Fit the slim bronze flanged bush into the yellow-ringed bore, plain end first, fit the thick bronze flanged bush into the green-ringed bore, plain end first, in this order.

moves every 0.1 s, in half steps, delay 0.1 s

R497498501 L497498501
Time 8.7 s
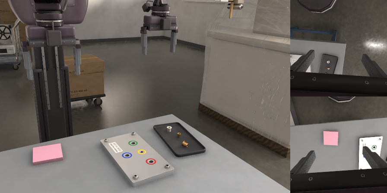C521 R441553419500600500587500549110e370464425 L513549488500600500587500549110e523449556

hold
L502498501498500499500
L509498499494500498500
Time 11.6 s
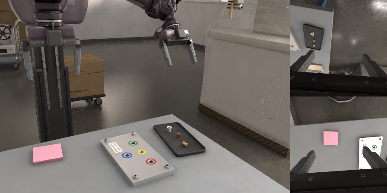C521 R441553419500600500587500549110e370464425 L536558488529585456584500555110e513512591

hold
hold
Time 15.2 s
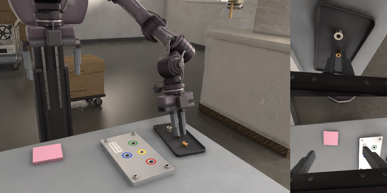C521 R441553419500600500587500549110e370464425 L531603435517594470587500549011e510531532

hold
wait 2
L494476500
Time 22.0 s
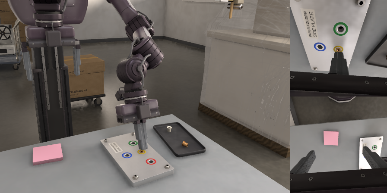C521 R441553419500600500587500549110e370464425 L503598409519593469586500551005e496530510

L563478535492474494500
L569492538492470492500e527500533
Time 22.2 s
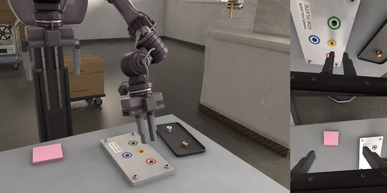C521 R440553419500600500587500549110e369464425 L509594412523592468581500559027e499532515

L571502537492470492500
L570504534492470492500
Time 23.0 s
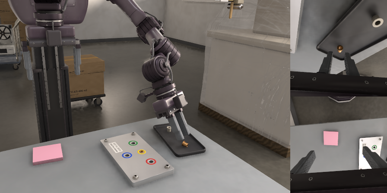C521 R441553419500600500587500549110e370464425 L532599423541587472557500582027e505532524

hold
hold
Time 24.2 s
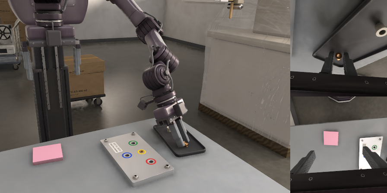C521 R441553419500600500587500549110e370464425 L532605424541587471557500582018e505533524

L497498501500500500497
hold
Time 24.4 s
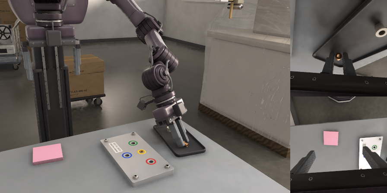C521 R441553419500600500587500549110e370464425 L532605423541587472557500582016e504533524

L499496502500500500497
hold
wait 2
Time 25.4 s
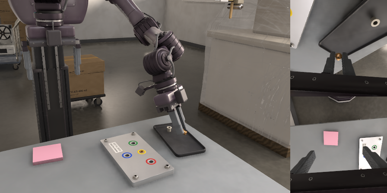C521 R441553419500600500587500549110e370464425 L529593423534592482547500588015e500533517

L472498499511474524500
L471498501510476524500
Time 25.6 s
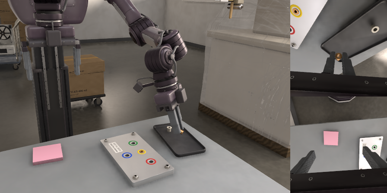C521 R441553419500600500587500549110e370464425 L526593423526596489538500593015e496532511

L471498503510476524500
L472498504509476525500
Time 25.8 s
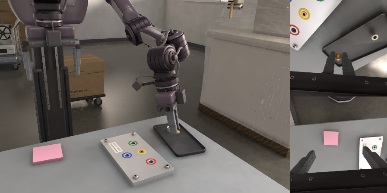C521 R441553419500600500587500549110e370464425 L523594423518598495529500596015e493530507

L473496502506476526500
L471496501504476526500
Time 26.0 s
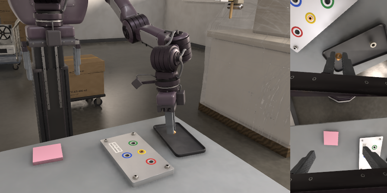C521 R441553419500600500587500549110e370464425 L520593423508600498520500598015e491527503

L471498501504476526500
L471498501504476526500
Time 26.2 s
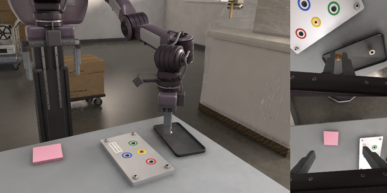C521 R441553419500600500587500549110e370464425 L517594422498600500511500599015e491524500

L473496502503476525500
L472496504500474526500e508474486
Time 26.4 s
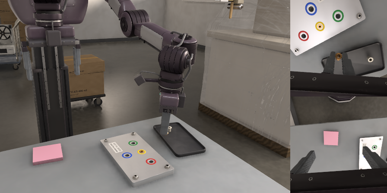C521 R441553419500600500587500549110e369464425 L515594422488599501502499600015e491522498

L471496503498474525500
L473496502498476525500
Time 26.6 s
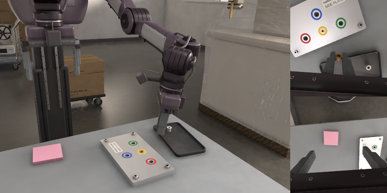C521 R441553419500600500587500549110e369464425 L512593422479598499492499600015e491520497

L472498504495476526500
L472496504494476526500
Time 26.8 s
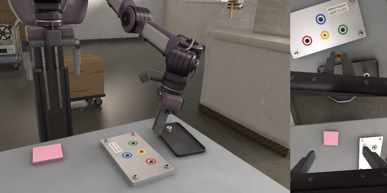C521 R441553419500600500587500549110e369464425 L509594421469595495483499598015e492520498

L472496504494476526500
L471498503494476526500
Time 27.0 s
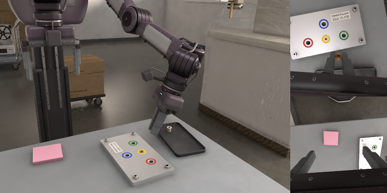C521 R441553419500600500587500549110e369464425 L506593421461591490474499596015e492522499

L471498503492476525500
L471496503489476526500
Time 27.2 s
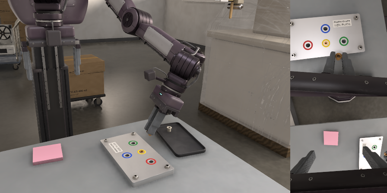C521 R441553419500600500587500549110e369464425 L503594421454587483465499594015e492524500

L471496503489476526500
L471496501488476523500
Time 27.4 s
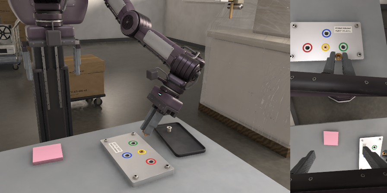C521 R441553419500600500587500549110e369464425 L501593421447581475456499590015e491527502

L471496501488476523500
L471498503486476522500e464536513
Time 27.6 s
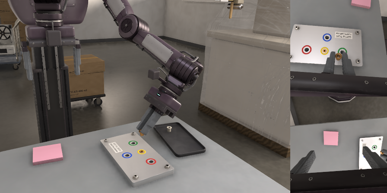C521 R441553419500600500587500549110e370464425 L498593421443575466448499585015e488531504

L473504502487478521500e454538511
L477512503488480519500e459532511
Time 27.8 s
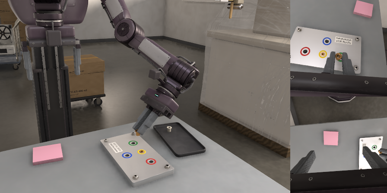C521 R441553419500600500587500549110e370464425 L495594421441569458441499581015e482535505

L484522502491486511500e477520512
L490526502496492505500
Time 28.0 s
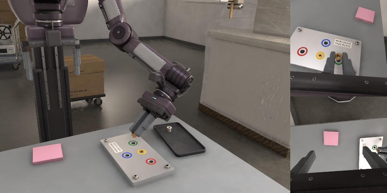C521 R441553419500600500587500549110e370464425 L493597421440564452436499577015e479538506

L497516503497496501500
hold
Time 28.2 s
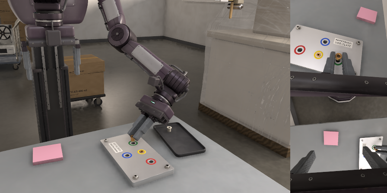C521 R441553419500600500587500549110e370464425 L493599421440563450435499576015e478539507

L499498502
hold
hold
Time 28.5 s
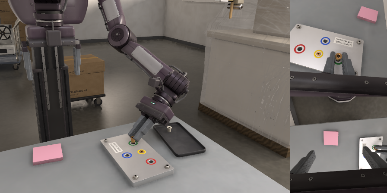C521 R441553419500600500587500549110e370464425 L493599421441563450435499576015e478539508

L498500504
L498502504501500503500
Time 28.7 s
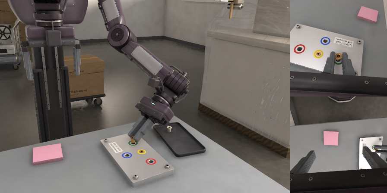C521 R441553419500600500587500549110e370464425 L493599421441563450435499576015e478539508

L498502504
L499502502
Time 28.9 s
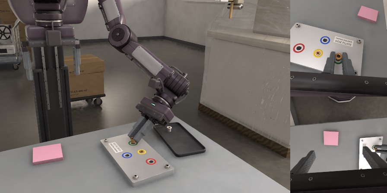C521 R441553419500600500587500549110e370464425 L493600421440562450435498576015e479539508

L497502503
L497502503
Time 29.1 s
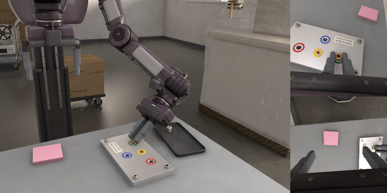C521 R441553419500600500587500549110e370464425 L493601421440562450435498576015e480539508

hold
L499502502
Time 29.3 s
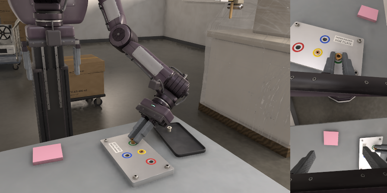C521 R441553419500600500587500549110e370464425 L493601421440562450435498576015e480539508

hold
hold
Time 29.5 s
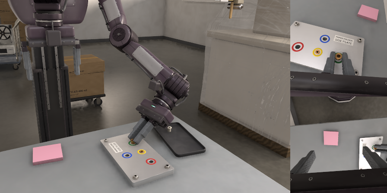C521 R441553419500600500587500549110e370464425 L493601421440562450435498576015e480539508

L499498502498500499508
hold
hold
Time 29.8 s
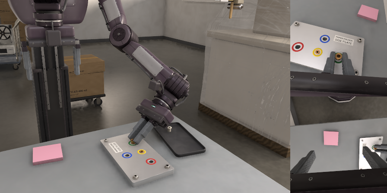C521 R441553419500600500587500549110e370464425 L493601421440562450435499576015e480539508

hold
hold
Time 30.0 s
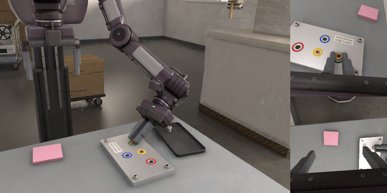C521 R441553419500600500587500549110e370464425 L493601421440562450435498576023e480539508

L497498501501500498500
L497496501501500498496
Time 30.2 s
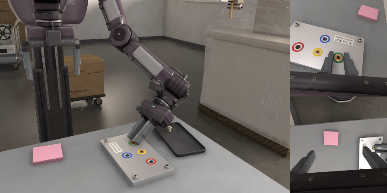C521 R441553419500600500587500549110e370464425 L493601421440562450435499576023e480539508

L496486500
L495478502498500499500
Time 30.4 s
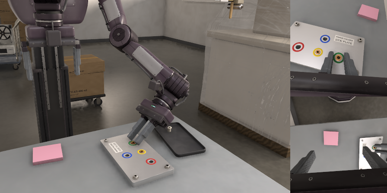C521 R441553419500600500587500549110e370464425 L493601421440563450435498576023e479539508

L495482502496500498500
hold
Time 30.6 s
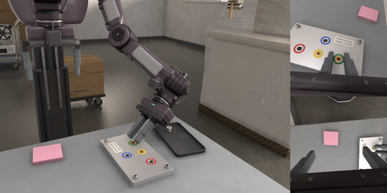C521 R441553419500600500587500549110e370464425 L493599421441563450435500576019e478539507

hold
L499498502500500500497
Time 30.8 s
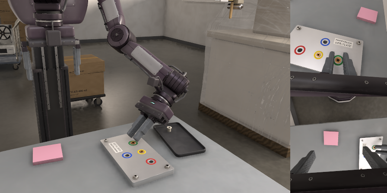C521 R441553419500600500587500549110e370464425 L493599421441562449435500576019e478539507

hold
L498496504500500500497
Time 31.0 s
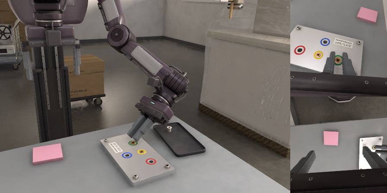C521 R441553419500600500587500549110e370464425 L493599420441562449435500576016e478539507

hold
L498496504500500500497
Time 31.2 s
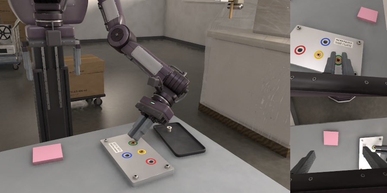C521 R441553419500600500587500549110e370464425 L493598421441562449435500576013e478539507

hold
L497498501500500500497
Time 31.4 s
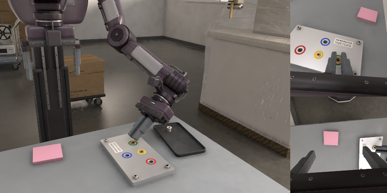C521 R441553419500600500587500549110e370464425 L493598421441562449435500576010e478539507

hold
L498496504500500500497
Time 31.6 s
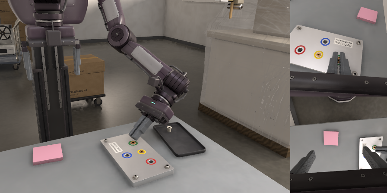C521 R441553419500600500587500549110e370464425 L493599420440562450435500576004e478539507

L498496504
L498498504
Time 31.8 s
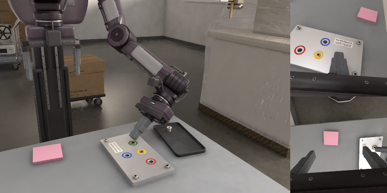C521 R441553419500600500587500549110e370464425 L493598421440563450435500576000e478539507

L497506503
L498514504
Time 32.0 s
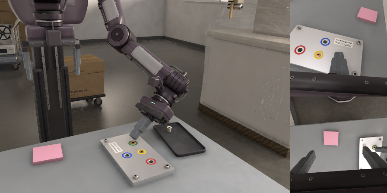C521 R441553419500600500587500549110e370464425 L493599421440562449435500576000e478539508

L499514502
L497510501
